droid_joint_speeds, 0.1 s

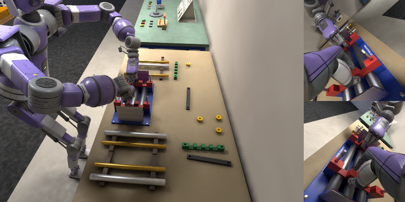R joints 110 44 -109 95 116 -39 -58, 485 -88 80, 6 1 -100, 0 100 1, 10, tips 16 29 124, 16 62 126, 7 45 63, -10 43 56. L joints 105 47 -102 98 109 -41 -56, 484 93 81, 10 -2 -99, 1 100 -2, 9, tips 15 -31 124, 15 -65 125, 7 -45 63, -10 -43 56. Torso joints 445. Base. Camera 671 -819 784, -6 73 -68, 100 8 0

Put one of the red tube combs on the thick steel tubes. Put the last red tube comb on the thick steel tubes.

[0.40, 0.18, -0.12, 0.33, -0.17, 0.07, 0.70, 0.86, -0.001, -0.034, -0.005, 0.000, 0.031, -0.005, 0.000, -0.005, 0.021, 0.000, -0.010, 0.020, 0.47, 0.21, -0.18, 0.35, -0.10, 0.06, 0.67, 0.87, 0.000, 0.027, 0.000, 0.000, -0.024, 0.000, 0.000, 0.010, 0.015, 0.000, 0.005, 0.020, 0.002, 0.000, 0.000, 0.00]
